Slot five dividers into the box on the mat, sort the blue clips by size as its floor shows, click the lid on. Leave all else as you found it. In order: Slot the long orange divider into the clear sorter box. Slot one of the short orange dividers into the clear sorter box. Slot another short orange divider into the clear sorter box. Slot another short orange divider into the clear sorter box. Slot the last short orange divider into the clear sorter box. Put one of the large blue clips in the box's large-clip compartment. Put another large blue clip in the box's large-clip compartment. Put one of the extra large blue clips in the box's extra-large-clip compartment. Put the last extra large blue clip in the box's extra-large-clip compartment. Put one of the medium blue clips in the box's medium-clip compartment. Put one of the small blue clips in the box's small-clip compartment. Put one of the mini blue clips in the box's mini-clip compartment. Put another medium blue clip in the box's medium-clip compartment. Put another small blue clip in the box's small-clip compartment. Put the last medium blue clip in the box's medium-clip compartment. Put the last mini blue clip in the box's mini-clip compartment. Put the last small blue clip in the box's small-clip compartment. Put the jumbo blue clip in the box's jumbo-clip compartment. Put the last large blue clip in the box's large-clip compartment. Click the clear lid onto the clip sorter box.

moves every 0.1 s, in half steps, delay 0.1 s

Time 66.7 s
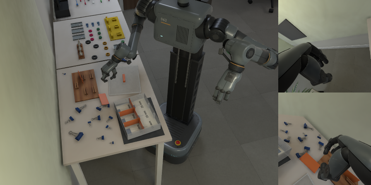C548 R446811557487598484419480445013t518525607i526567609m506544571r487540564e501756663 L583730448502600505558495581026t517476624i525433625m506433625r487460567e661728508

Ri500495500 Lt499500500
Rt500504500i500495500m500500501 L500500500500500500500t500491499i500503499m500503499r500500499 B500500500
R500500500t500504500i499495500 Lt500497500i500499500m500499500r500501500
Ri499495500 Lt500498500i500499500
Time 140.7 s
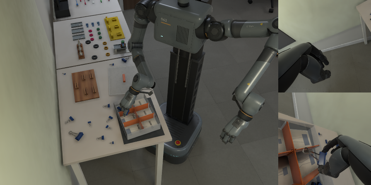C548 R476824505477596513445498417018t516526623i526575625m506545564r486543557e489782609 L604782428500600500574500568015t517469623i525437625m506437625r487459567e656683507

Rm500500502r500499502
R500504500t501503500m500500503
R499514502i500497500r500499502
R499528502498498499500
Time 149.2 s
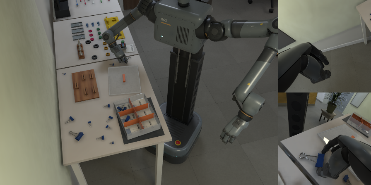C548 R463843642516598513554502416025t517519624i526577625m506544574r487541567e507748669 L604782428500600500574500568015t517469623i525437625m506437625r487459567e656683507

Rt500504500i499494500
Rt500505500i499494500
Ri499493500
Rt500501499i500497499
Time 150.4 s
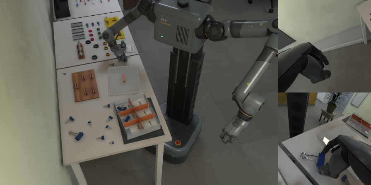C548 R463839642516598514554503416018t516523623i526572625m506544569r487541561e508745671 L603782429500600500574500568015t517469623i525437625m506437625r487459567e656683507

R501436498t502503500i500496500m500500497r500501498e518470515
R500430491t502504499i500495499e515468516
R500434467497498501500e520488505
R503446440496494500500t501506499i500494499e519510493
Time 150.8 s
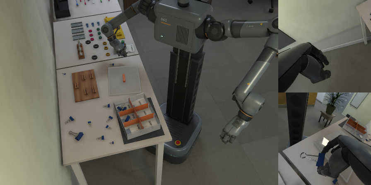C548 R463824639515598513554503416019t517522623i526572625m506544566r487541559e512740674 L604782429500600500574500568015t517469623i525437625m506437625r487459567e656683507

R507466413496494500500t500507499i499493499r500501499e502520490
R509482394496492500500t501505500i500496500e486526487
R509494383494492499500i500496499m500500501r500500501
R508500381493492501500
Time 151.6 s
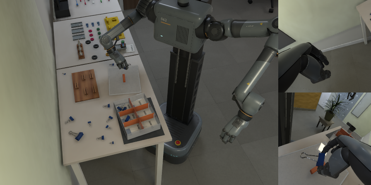C548 R467819591513599507564497423019t516523623i526573625m506544567r487542560e501755664 L604782429500600500574500568015t517469623i525437625m506437625r487459567e656683507

R509500379491492500500t501509498i499491498
R509500379492492499500t502510498i499490498m500500498r500501498
R509500379494492499500
R509500379493492501500
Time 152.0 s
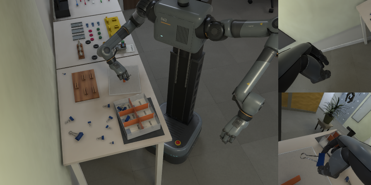C548 R470819564513599503569493428019t516523623i526572625m506545564r486543557e489765650 L604782429500600500574500568015t517469623i525437625m506437625r487459567e656683507

R511500380491492500500m500500499r500500499
R511500378491492500500
R511500378491492500500
R511500380494492499500e471530399
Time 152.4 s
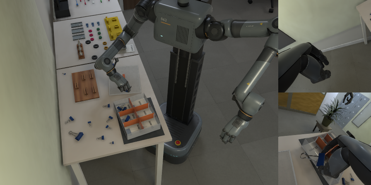C548 R472819538513599498573489433019t516523623i526572625m506545563r486543556e480773631 L604782429500600500574500568015t517469623i525437625m506437625r487459567e656683507

R509498379494492499500e477524395
R510498381491492500500e479516396
R511500389491492500500e483506402
R510500401494494499500e487500413
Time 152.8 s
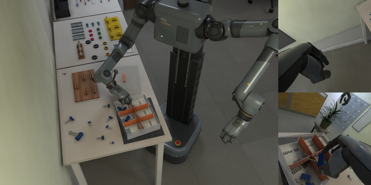C548 R474819515514599495577486438019t516523623i526572625m506545563r486543556e476777613 L604782428500600500573500568015t517469623i525437625m506437625r487459567e656683507

R506498428496496500500e492498435
R505500456
R502500481497500501500
Rt502506499i499493499
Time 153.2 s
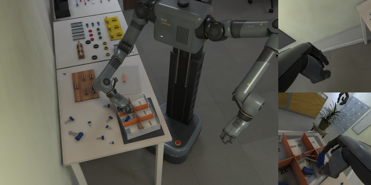C548 R476819501514599493579485440019t516523623i526572625m506545563r486543556e474776598 L604782428500600500573500568015t517469623i525437625m506437625r487459567e656683507

Rt502504499i500496499m500500501r500500501
Rm500500502r500499502
R498502499m500500503r500499503
R499514497
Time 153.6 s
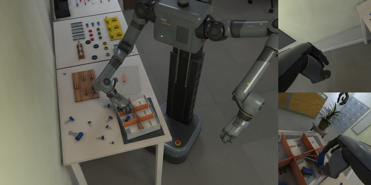C548 R476819501514599492579484440020t517522623i526573625m506545565r487542558e474776598 L604782429500600500574500568015t517469623i525437625m506437625r487459567e656683507

R498528495
R499544497
R500552500
R502552501
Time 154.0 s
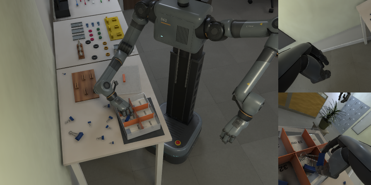C548 R475828500514599493578484440020t517522623i526573625m506545566r487542559e475777596 L604782429500600500574500568015t517469623i525437625m506437625r487459567e656683507

R502546501
R500536500
R500524500
R500512500
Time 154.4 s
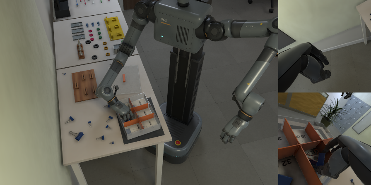C548 R475836500514599492578484440020t517522623i526573625m506545566r487542559e476777595 L604782428500600500574500568015t517469623i525437625m506437625r487459567e656683507

hold
hold
Rt500503500i500497500m500500501
Rt500501500i500499500m500500501
Rt500499500i500501500m500500499
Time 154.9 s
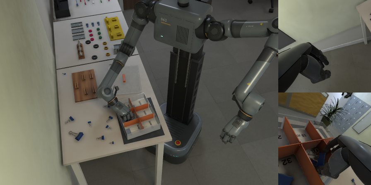C548 R475836500514599492578484440020t517522623i526573625m506545567r487542559e476777595 L604782429500600500574500568015t517469623i525437625m506437625r487459567e656683507

Rt500498500i500501500m500500499
Rt500498500i500502500
Rt500498500
hold
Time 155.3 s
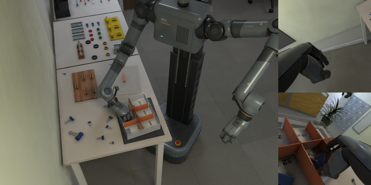C548 R475837500514599492578484440023t517520623i526575625m506545566r487542559e476777595 L604782429500600500574500568015t517469623i525437625m506437625r487459567e656683507

Rt500498500m500500503r500499502
R500498500t500497500m500499505r500499504
R500486500m500500506r500499505
R499472502m500500505r500499505
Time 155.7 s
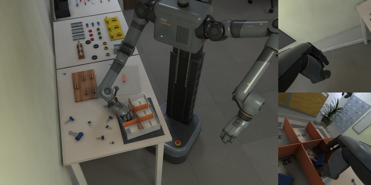C548 R475836500514599492578484440025t517518623i526576625m506544570r487541562e476777595 L604782429500600500574500568015t517469623i525437625m506437625r487459567e656683507

R499456502m500500504
R498448499e496498505
R499452497r500500501
R501466498
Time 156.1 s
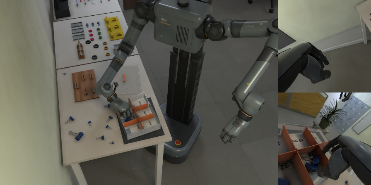C548 R475826500514599492578484440026t517517623i526576625m506544574r487540566e475777597 L604782429500600500574500568015t517469623i525437625m506437625r487459567e656683507

R500482500
hold
hold
hold
Rt500498501i500502501
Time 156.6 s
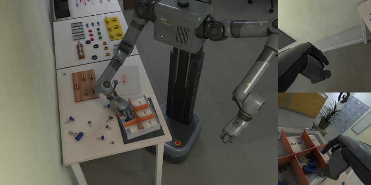C548 R475823500514599492578484440026t517517623i526576625m506544574r487540567e474776597 L604782429500600500574500568015t517469623i525437625m506437625r487459567e656683507

Rt500492502i501510502
Rt500481501i502517501
Rt500476499i502524499
Rt501478497i502518498
Ri501513497
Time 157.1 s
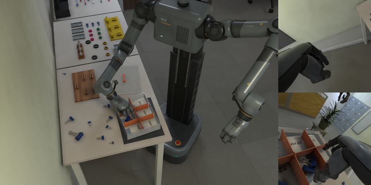C548 R475823500514599492578484440062t517493624i528600625m506544574r487540567e474776597 L604782429500600500574500568015t517469623i525437625m506437625r487459567e656683507

Rt500494498
hold
Ri500501500
R494500508500506500500t500505501i500496500
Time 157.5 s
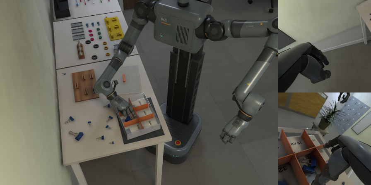C548 R475823500514599492578484440069t517487622i529602625m506544574r487540567e474776597 L604782429500600500574500568015t517469623i525437625m506437625r487459567e656683507

R483502519502514501500t500511502i499490500
R473506530503524503500t500515501i499488500
R465508539502532505500t500515495i499489495
R460508544504536506500t500513491i499488488
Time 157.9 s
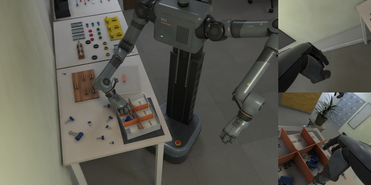C548 R470824505510599492568487428048t517502623i527589624m506544574r487540567e476777605 L604782428500600500573500568015t517469623i525437625m506437625r487459567e656683507

R460506544505536504500t500512485i499488485
R461506542505536504500t500511488i499490488e522504549
R460508544505536504500t500510493i499492495
R460508544505536504500t500501500i500499499
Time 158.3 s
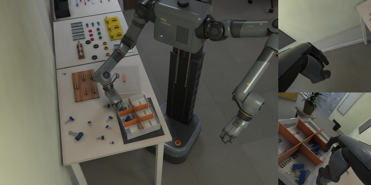C548 R461826515505600493546491411026t517517608i527575609m506544574r487540567e480778617 L604782429500600500574500568015t517469623i525437625m506437625r487459567e656683507

R460508544505536502500t500503499i500498500
R461508542505536502500i500498499
R459508541505534502500t501506498i500495499m500500498r500500498
R459512541505534502500t500500499i500499500m500500501r500500501
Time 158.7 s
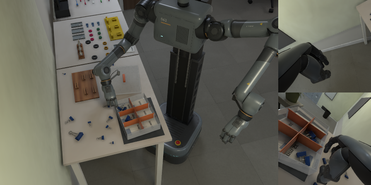C548 R452828524502600496521495402021t517520608i526572609m506544574r487540566e484777626 L604782429500600500574500568015t517469623i525437625m506437625r487459567e656683507

R461518542505536502500t500502500i500498500m500500499r500500499
R466520537505532502500t500499500i500501500m500500501r500500501
R473518531505526502500
R483512519504516502500i500501500m500500501
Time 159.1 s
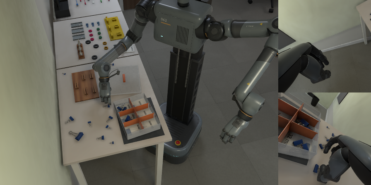C548 R445831531500600499499499400020t517521607i526571609m506544574r487540566e487777630 L604782429500600500574500568015t517469623i525437625m506437625r487459567e656683507

R494506508
hold
hold
hold
R499514497
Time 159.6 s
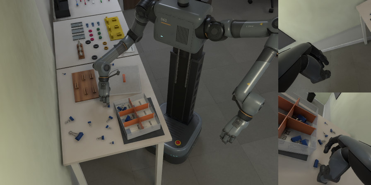C548 R444832533500600500494500400021t517520607i526572609m506544575r487540567e488777631 L604782428500600500574500568015t517469623i525437625m506437625r487459567e656683507

R498532495500498500500
R498546495
R498550495500498500500
R499546497
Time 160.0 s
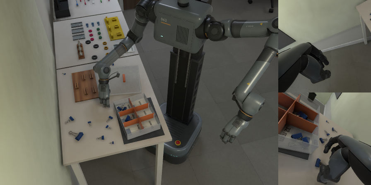C548 R443840532500600500495500400021t517520607i526572609m506544575r487540567e488778628 L604782429500600500573500568015t517469623i525437625m506437625r487459567e656683507

R500536500
R502526501
R502520501
hold
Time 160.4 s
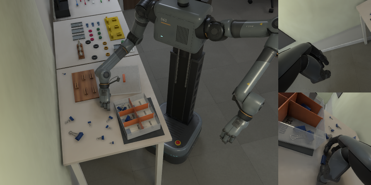C548 R443846532500600500496500400021t517520607i526572608m506544575r487540567e489778626 L604782429500600500573500568015t517469623i525437625m506437625r487459567e656683507

hold
R499510502t500500501i500501502
hold
Rt500502501i500499502
Rt500504501i500496501
Rt500505501
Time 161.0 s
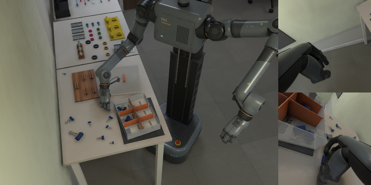C548 R443847531500600499496499400020t517521607i526570608m506544575r487540567e489779626 L604782429500600500574500568015t517469623i525437625m506437625r487459567e656683507

Ri500496501
R500510504i500496501
Ri500496501
Rt500503500i500496500
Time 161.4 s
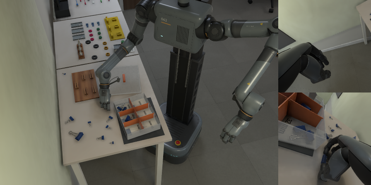C548 R443847531500600499496499400013t518525607i526565608m506544575r487540567e489779626 L604782429500600500574500568015t517469623i525437625m506437625r487459567e656683507

Rt500503500i500496500
Rt500499500i500499500
Rt500501500i500498500m500500498r500500498
Rt500502499i500498499m500500497r500500497
Rt500503500i500497500e476488513
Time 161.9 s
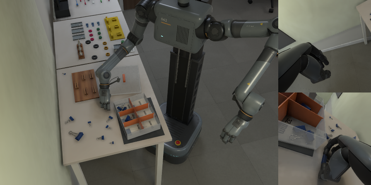C548 R443847531500600499496499400011t517526607i525563608m506544574r487540566e489779626 L604782429500600500573500568015t517469623i525437625m506437625r487459567e656683507

R498508504m500500497r500500497e446472526
Rm500500497r500500497e432464529
Re430460523
Rm500500497r500500497e429456516
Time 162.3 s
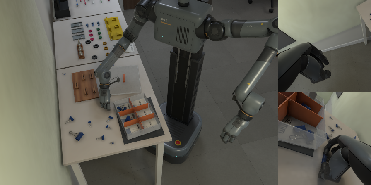C548 R443847531500600500496500400010t517527607i525563608m506544570r487540562e476772631 L604782429500600500574500568015t517469623i525437625m506437625r487459567e656683507

Re430454510
R497508501m500500497r500501498e433452503
R499508502500500500500e436452495
Re441450491
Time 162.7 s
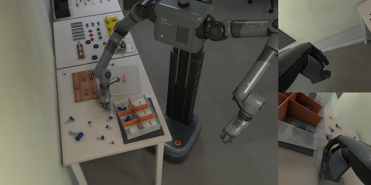C548 R443847531500600500496500400010t517527607i525563608m506544567r487541559e461761632 L604782429500600500574500568015t517469623i525437625m506437625r487459567e656683507

R499508502m500501498r500501499e444452483
Re448454479
Re453456477
Re458456472
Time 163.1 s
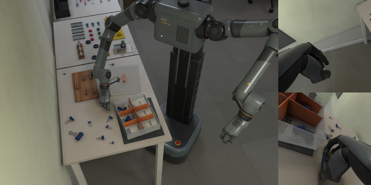C548 R443847532500600499496499400010t517528607i525563608m506545565r487542558e450751628 L604782429500600500574500568015t517469623i525437625m506437625r487459567e656683507

Re461458469
Re466462469
R500506500e470464469
R500506500500498500500e476470470
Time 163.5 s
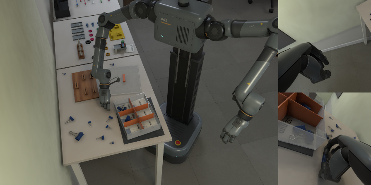C548 R443847532500600500495500400010t517528607i525563608m506545565r487542558e442742622 L604782429500600500573500568015t517469623i525437625m506437625r487459567e656683507

Re482476472
hold
Re493490486
hold
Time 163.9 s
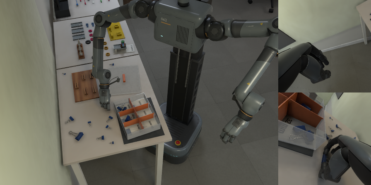C548 R443847532500600499496499400010t517528607i525563608m506545565r487542558e440738618 L604782429500600500574500568015t517469623i525437625m506437625r487459567e656683507

hold
hold
hold
R499502502
R499492502e496488500
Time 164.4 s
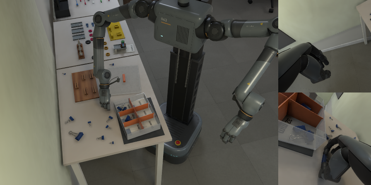C548 R443847532500600499496499400010t517528607i525564609m506545565r487542558e439737617 L604782429500600500573500568015t517469623i525437625m506437625r487459567e656683507

R500476500e488470497
R501458498i500496498e483454494
R502444501e480438495
R506434501500502500500e481428494
